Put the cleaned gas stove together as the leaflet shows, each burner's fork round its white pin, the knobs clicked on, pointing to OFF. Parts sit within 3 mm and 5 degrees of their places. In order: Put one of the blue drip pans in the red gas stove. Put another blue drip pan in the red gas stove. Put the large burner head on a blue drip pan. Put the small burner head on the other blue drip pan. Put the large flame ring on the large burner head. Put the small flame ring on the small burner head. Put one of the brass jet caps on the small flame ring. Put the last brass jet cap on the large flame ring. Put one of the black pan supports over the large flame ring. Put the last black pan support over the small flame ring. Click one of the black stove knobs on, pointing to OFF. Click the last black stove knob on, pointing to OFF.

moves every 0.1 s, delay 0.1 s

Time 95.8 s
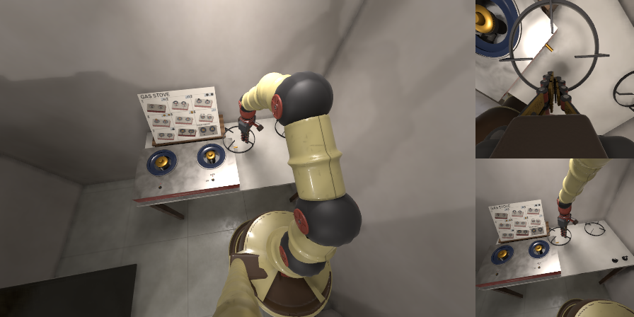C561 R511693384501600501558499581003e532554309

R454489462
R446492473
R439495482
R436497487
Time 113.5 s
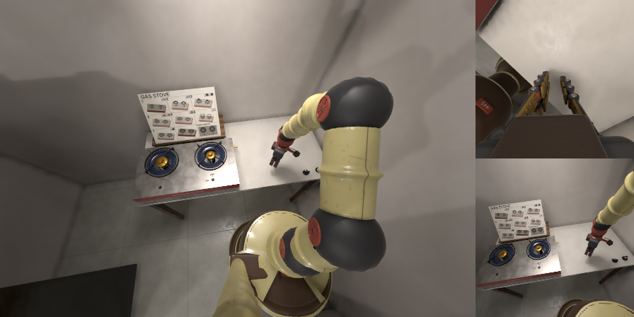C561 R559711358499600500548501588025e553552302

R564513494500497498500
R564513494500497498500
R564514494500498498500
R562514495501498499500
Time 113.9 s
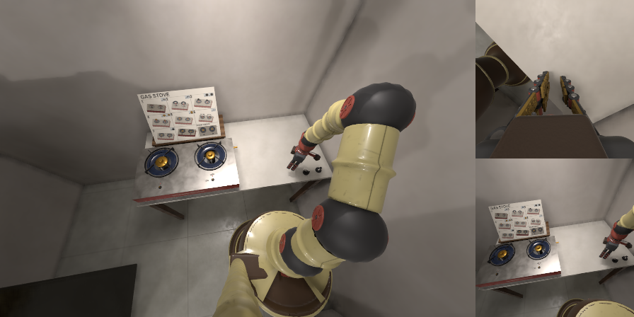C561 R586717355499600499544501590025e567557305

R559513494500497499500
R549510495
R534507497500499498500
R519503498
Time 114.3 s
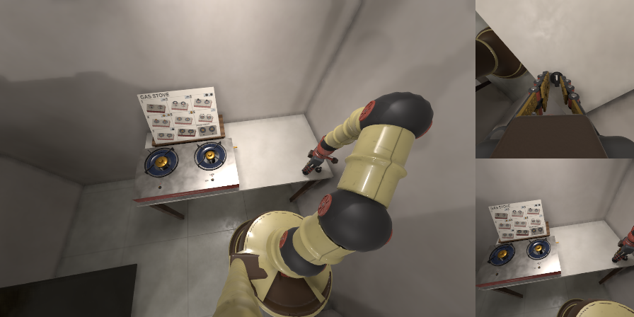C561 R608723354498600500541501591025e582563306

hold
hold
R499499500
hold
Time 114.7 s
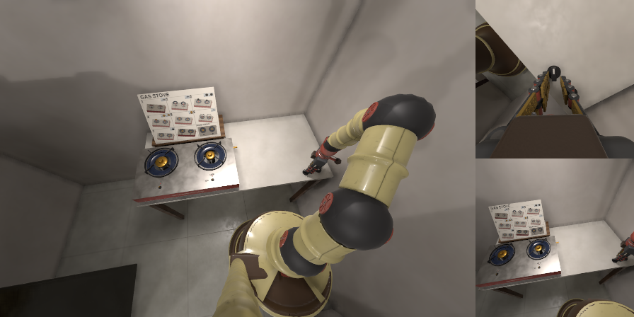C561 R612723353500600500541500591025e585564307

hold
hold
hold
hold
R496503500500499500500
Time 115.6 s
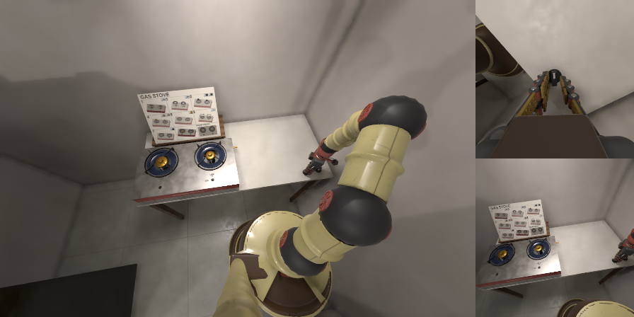C561 R611729354500600500540500592025e585567309

R498508498
R499502499
hold
hold
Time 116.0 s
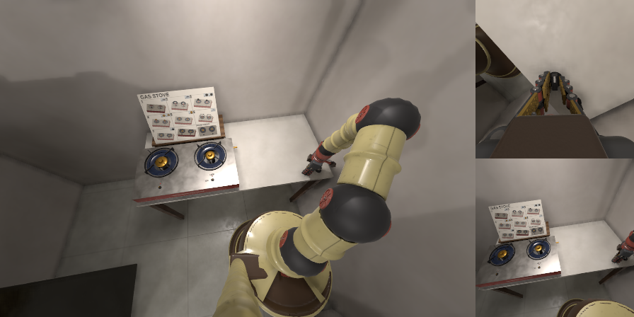C561 R610733353500600500540500592017e586570311

hold
hold
hold
hold
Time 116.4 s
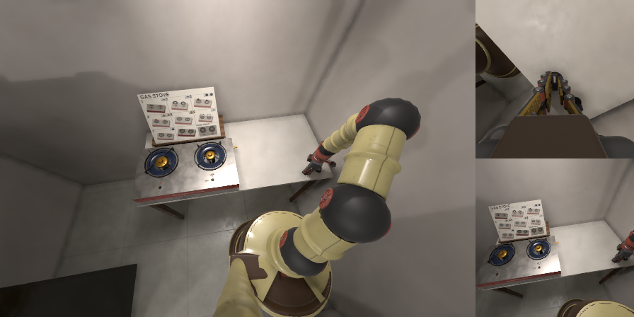C561 R610733353500600500540500592012e586570311

R496493499
R491488499500501500500
R478483497500504500500
R464482495500507500500
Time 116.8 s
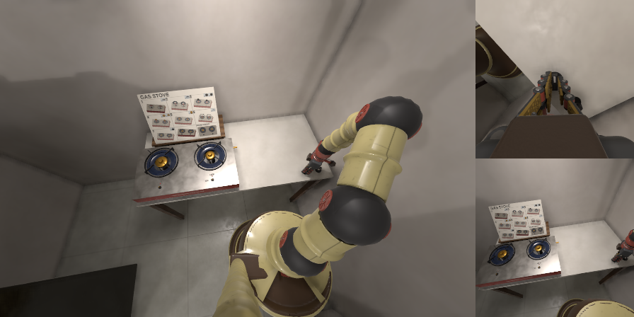C561 R607730353500600500542500591012e584568310

R451482494500510500500
R442484493500511501500
R438485493500511501500
R438485493500512501500
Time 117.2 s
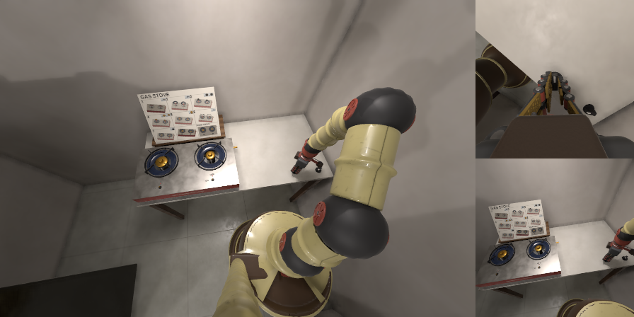C561 R586723351501600501555499584012e572560306

R438486492500512502500
R438486492500512502500
R438485493499512502500
R438485493499512502500
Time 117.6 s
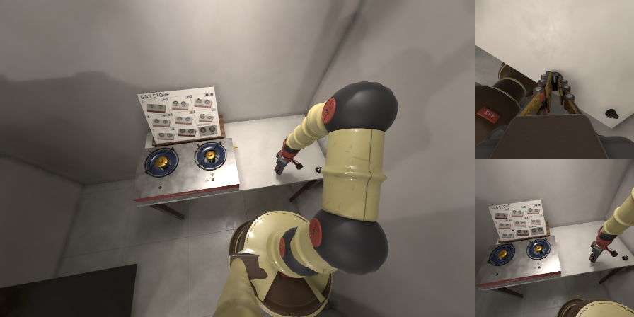C561 R560717348502600501569498572012e556554302

R438486493500512502500
R439485492500512502500
R439485492500512502500
R439485493499512502500
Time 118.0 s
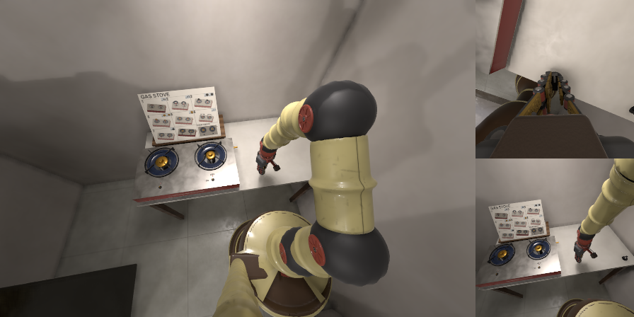C561 R533711345502600501581498559012e542549296

R439487493499512502500
R438488493499512502500
R438490493500512502500
R438492492500512502500
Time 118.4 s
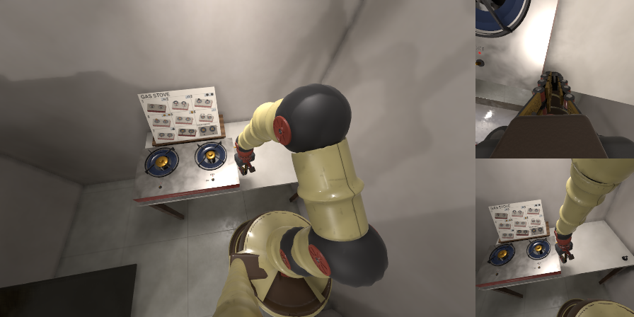C561 R507706342502600500590498543012e530547292

R437495492500512502500
R438496493499512502500
R441496493499512502500
R446496494500511502500
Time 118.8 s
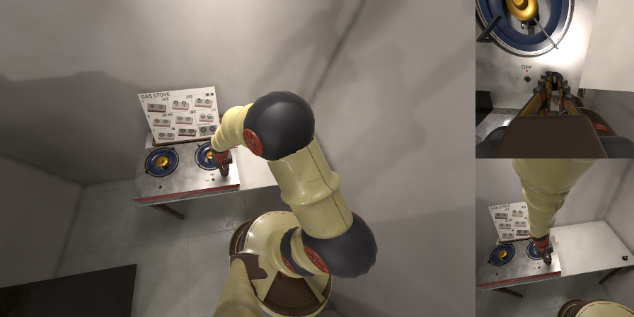C561 R480704340502600500597498526012e518549290

R459497495500508502500
R474497497500505502500
R488498498
hold
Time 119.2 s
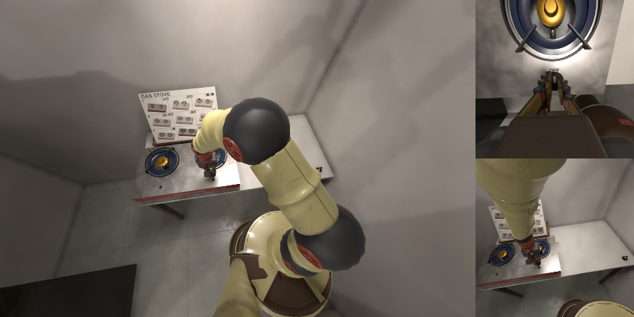C561 R465703338501600500599499516012e510552289

hold
hold
hold
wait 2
R502498499
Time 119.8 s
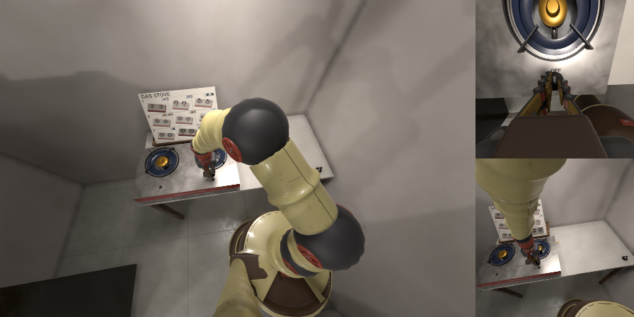C561 R464703338500600500599500516012e509552289

hold
hold
hold
R502500494
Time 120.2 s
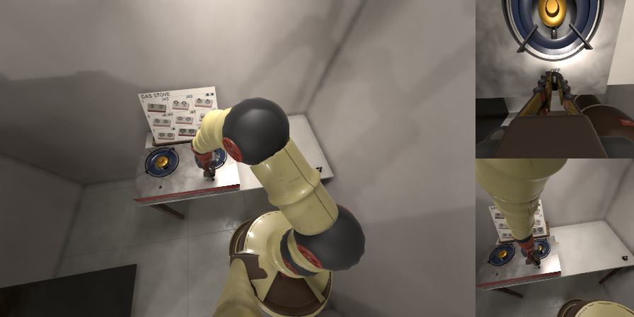C561 R464703338500600500599500516012e509552289

R504503490
R505504488500501500500
R504503488
R502503492
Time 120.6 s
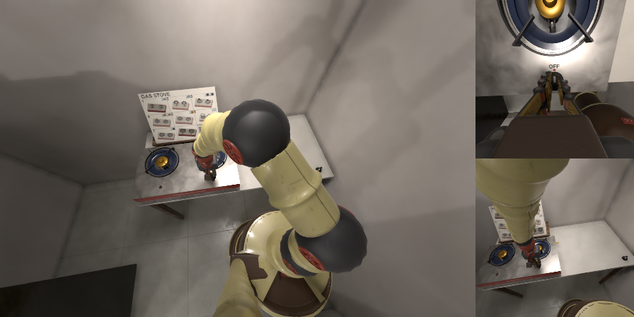C561 R466705334500600500599500515012e509552288

R502503496
R501504499
R501506500
R501508499
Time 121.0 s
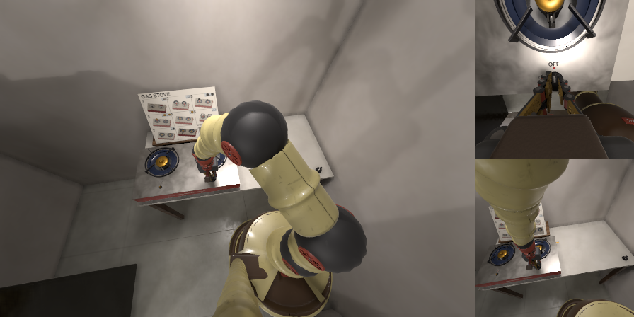C561 R466707333500600500599500515012e508552288

R501508499
R501508499
R501508499
R501509499
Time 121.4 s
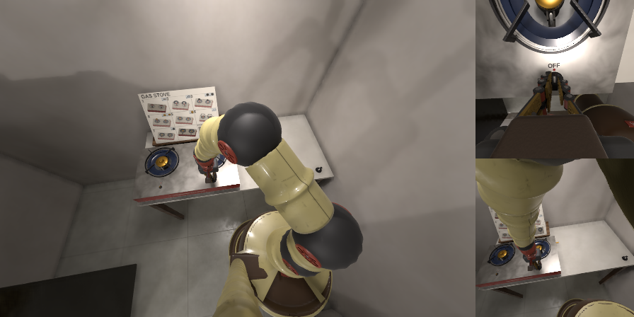C561 R466711333501600500599499515012e507555290

R501510499
R501511499
hold
hold
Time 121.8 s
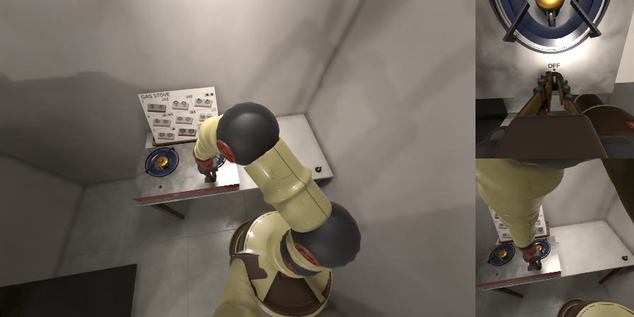C561 R465711334500600500599500515012e505555292

R501507499
R501503499
R501499499
R501496499
R501495499
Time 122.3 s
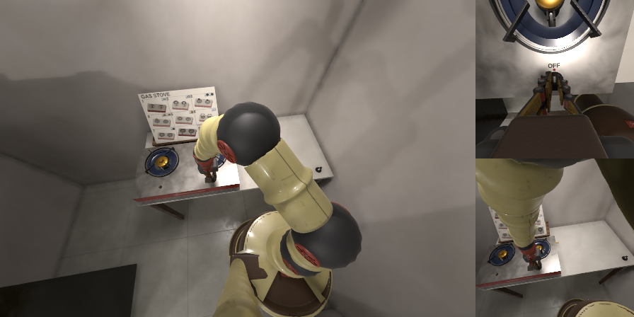C561 R465711333501600500599500515012e506555291

hold
hold
R502498498
hold
hold
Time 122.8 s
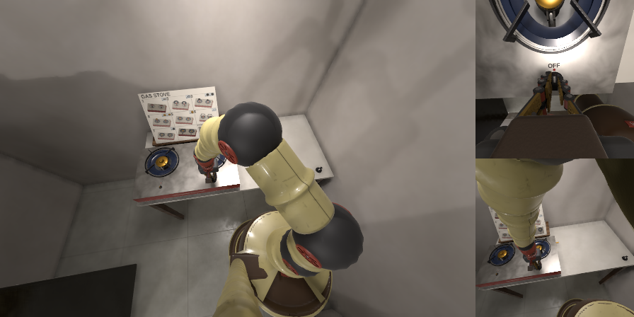C561 R466711333500600500599500515012e507554290

hold
R501498499
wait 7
R501498499500500500510
R501498499500500500509
hold
hold
hold
hold
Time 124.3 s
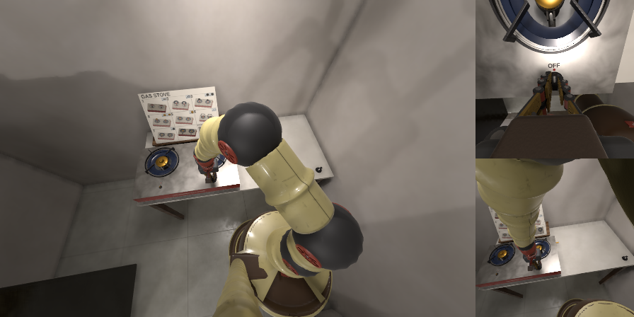C561 R466711333500600500599500515015e507554290

hold
R501492499
R503484499500500500504
R512478500500502500500
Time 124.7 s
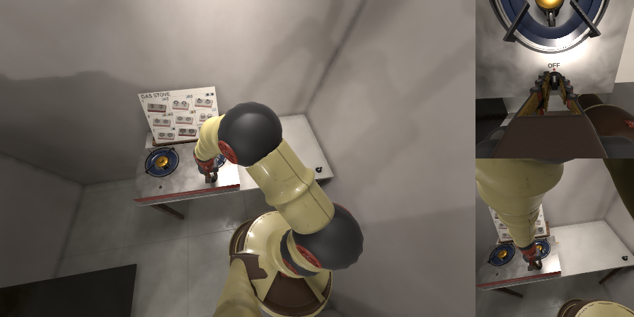C561 R466710333500600500599500515021e507554290

R523478502500504500500
R538484505500506500500
R552492507500509500500
R560500508500511500500
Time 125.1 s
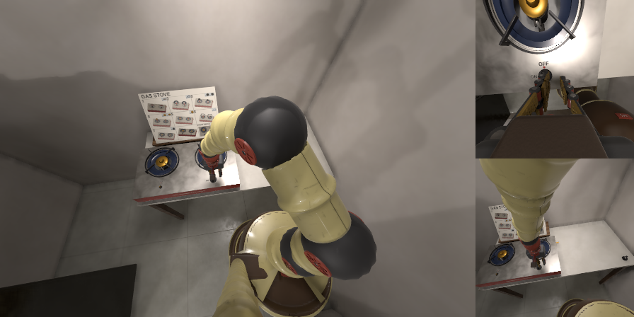C561 R475702334500600500600500509025e516548286

R562505509500511499500
R563507508500511499500
R563508508500511499500
R563508508500511498500
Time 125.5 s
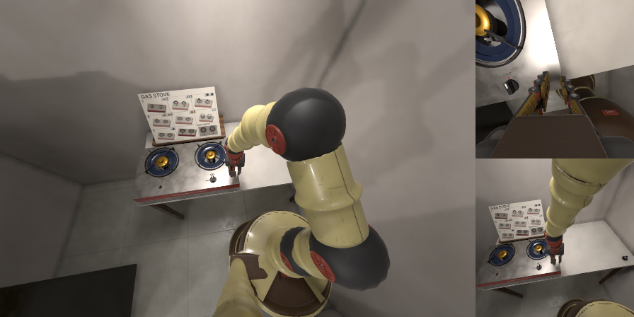C561 R501704338499600500600501493025e528546288

R563508509501511498500
R564509508501511499500
R564509508500511499500
R564508508500512498500
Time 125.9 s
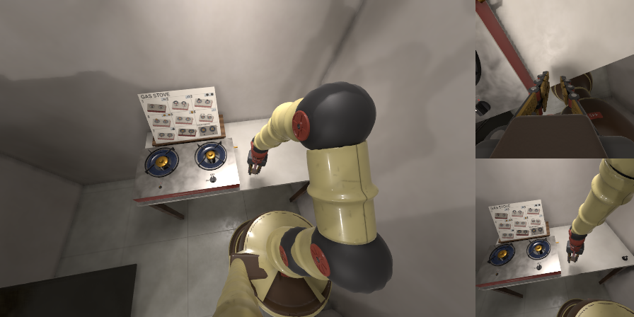C561 R528708342499600500597501477025e539547292

R564508509500512498500
R564508509501511498500
R564508508501511498500
R564508508500511498500
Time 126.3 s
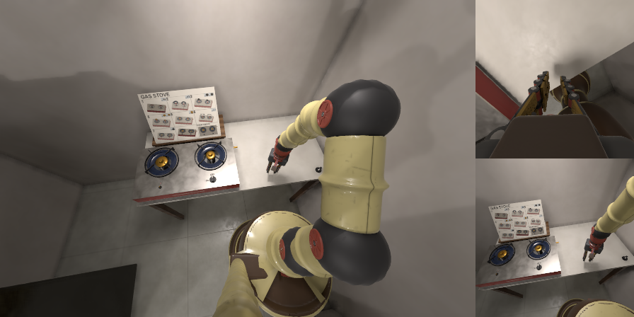C561 R554712346499600499592501460025e552550297

R564508509500511498500
R564508510500511498500
R563508509500511498500
R563508508500511498500
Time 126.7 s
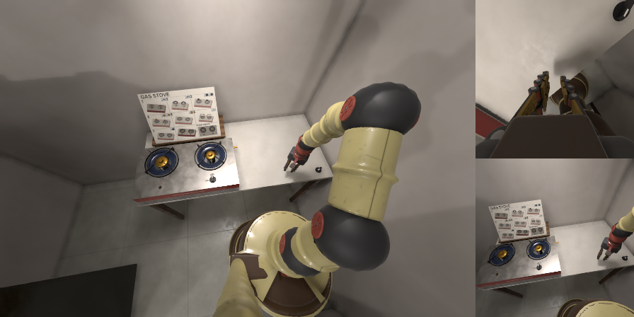C561 R581716350499600499584501445025e567555302

R563508508501511498500
R563508508501511499500
R563508508500511499500
R560508508500511498500
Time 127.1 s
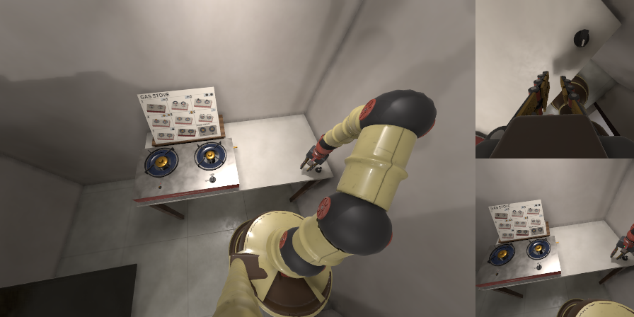C561 R608720354499600500574501432025e582561305

R555507508500510498500
R542505506500508498500
R527503504500505498500
R512500502
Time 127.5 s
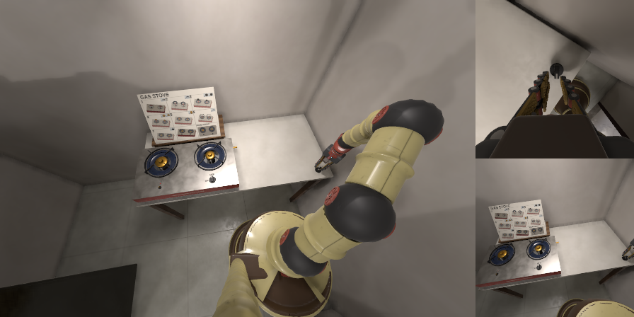C561 R630723357499600499563500422025e594569307

R503498500501501499500
hold
hold
hold
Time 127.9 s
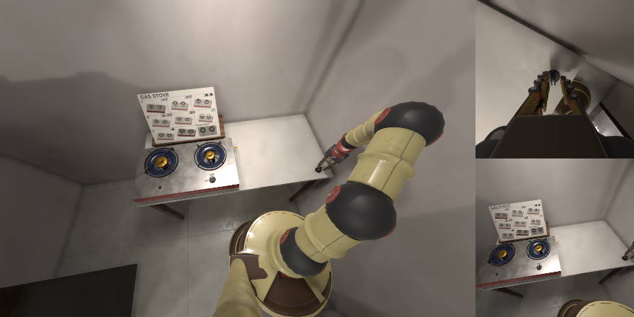C561 R634724358500600500561500421025e596570308

hold
hold
R498498500
hold
hold
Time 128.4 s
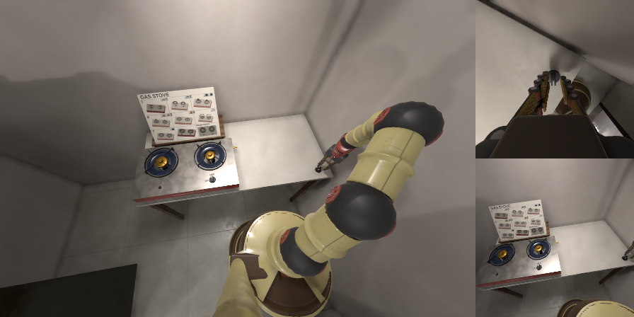C561 R634724358500600500561500421025e596570308

hold
R497504499
R495509498
R495515498500501500500
R497516499500501500475
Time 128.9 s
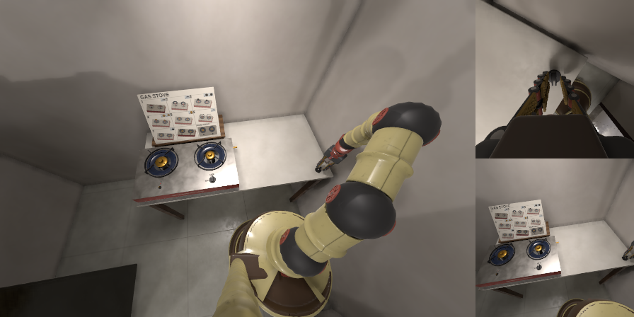C561 R633726358500600500561500421025e596572309

R498513499
R499507499
R499502498
hold
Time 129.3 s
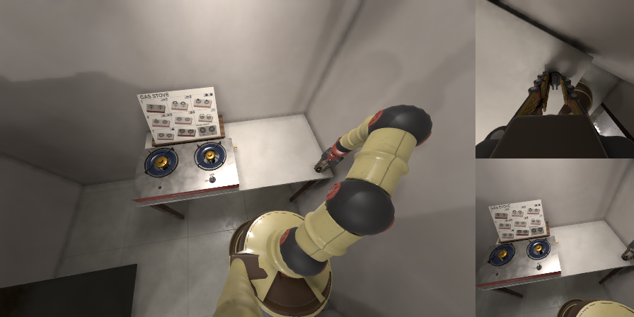C561 R632732358500600500560500420025e597576311

hold
hold
R499499500
hold
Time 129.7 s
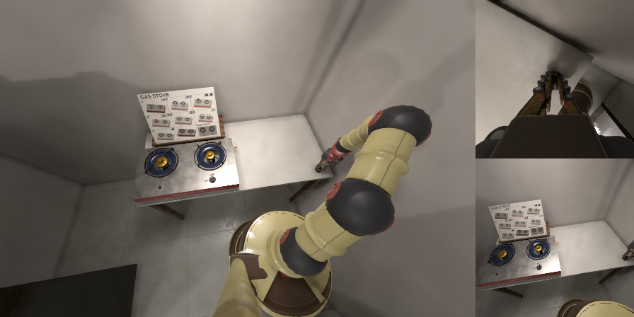C561 R632733358500600500560500420013e597576311

hold
hold
R495493498500498500500
R489488497500495500500
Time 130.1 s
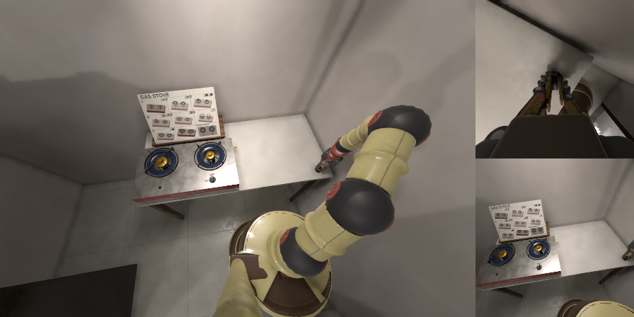C561 R632733358500600500560500420012e597576311

R475483495500488499500
R460482492500480500500
R446483491500474500500
R438485489500470501500
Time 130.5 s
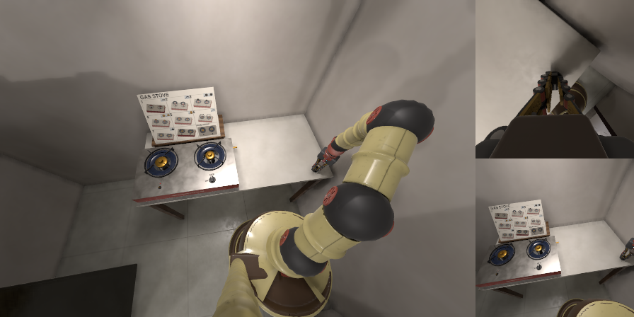C561 R622727356501600500574500432012e590569309

R434487488499468501500
R435487489499467501500
R435487488499467501500
R435487488500468501500
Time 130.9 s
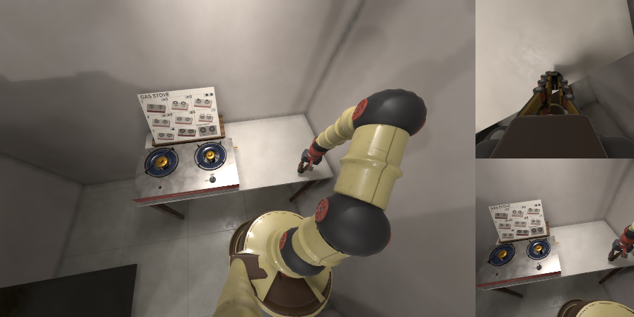C561 R595721351501600500596499473012e575560305

R434487488500468501500
R434487488499468501500
R434487488499467502500
R435487488499467502500
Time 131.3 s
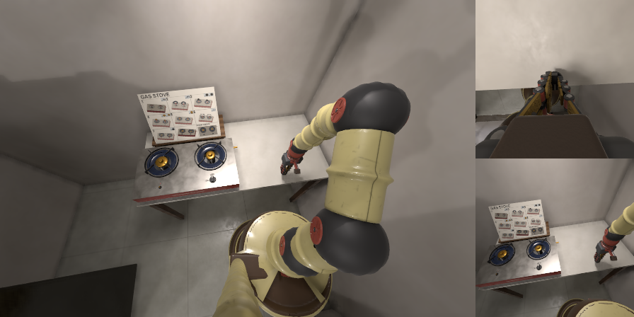C561 R567716346502600500598498521012e558553300

R435487488500468502500
R435486488499468502500
R435486488499468502500
R435487489499467502500
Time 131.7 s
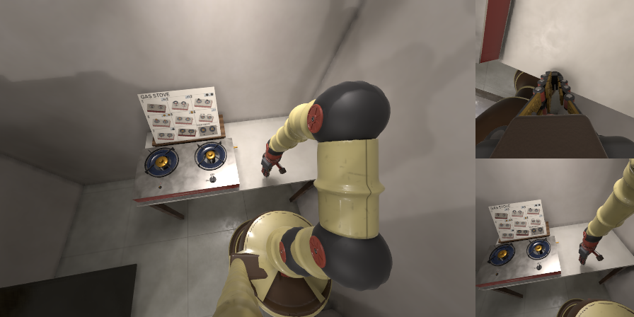C561 R539711341502600500576498565012e543548294

R435487489499467502500
R435486489500468502500
R435486488500468502500
R435486488499467501500
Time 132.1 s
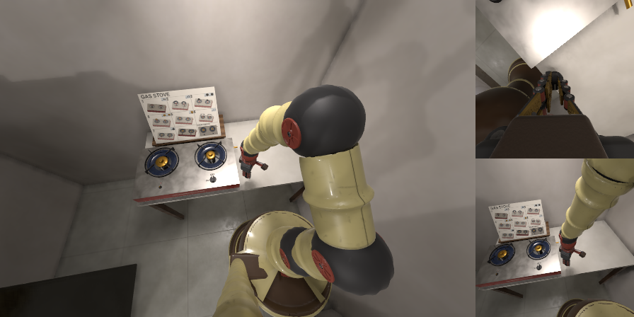C561 R511706337502600501536499593012e531545288

R435487488499467501500
R435488489499468502500
R435490489499468502500
R435492488499467501500
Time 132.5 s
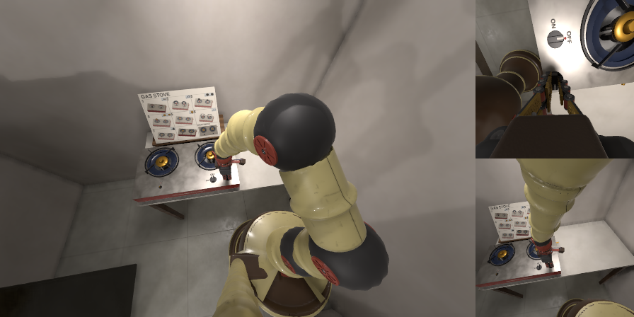C561 R484701332502600501488499599012e520545284

R434496488499467501500
R433498488499467502500
R434500488499467502500
R435501488500467501500
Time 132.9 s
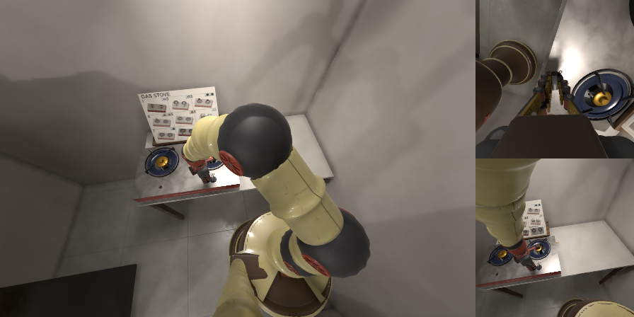C561 R455699327501600500442500582012e506549283

R435503488500467501500
R434503488500467502500
R434503488500467502500
R435503488500467501500
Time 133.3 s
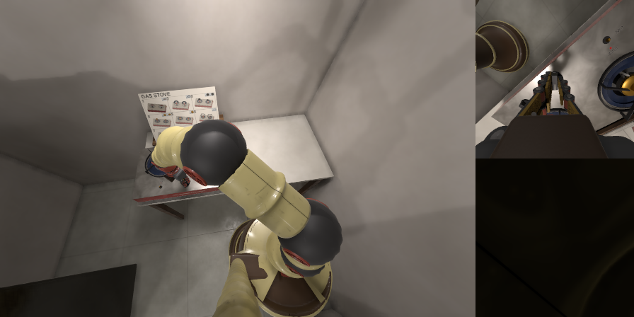C561 R427701322501600500410501544012e491557282

R437503489500469501500
R442503490500471502500
R457502492500478502500
R472500495500486501500
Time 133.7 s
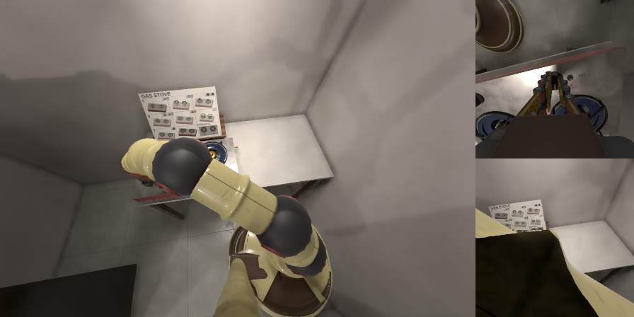C561 R401703317501600500400501498012e476568281

R487498497500493501500
R497498499
hold
R501498500500500501500
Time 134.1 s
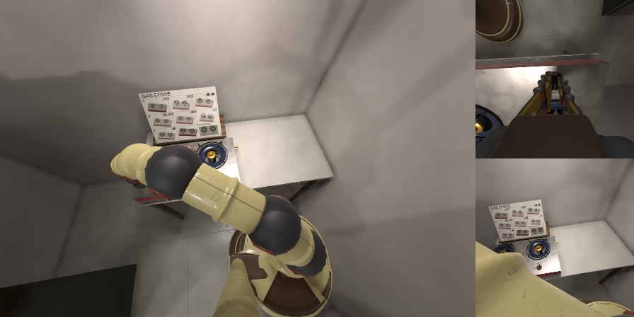C561 R393703316500600500401500485012e472572281

hold
hold
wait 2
R502498499
R503498498
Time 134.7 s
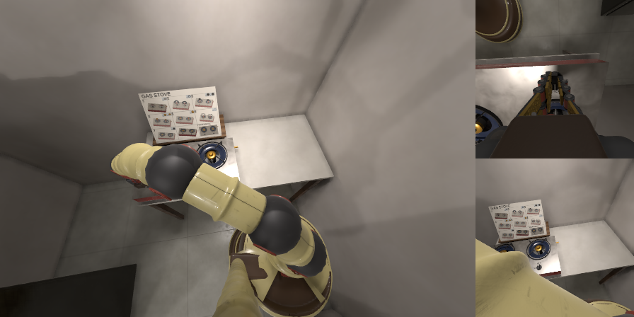C561 R393703316499600500401499485012e472572281

hold
hold
hold
R500500504
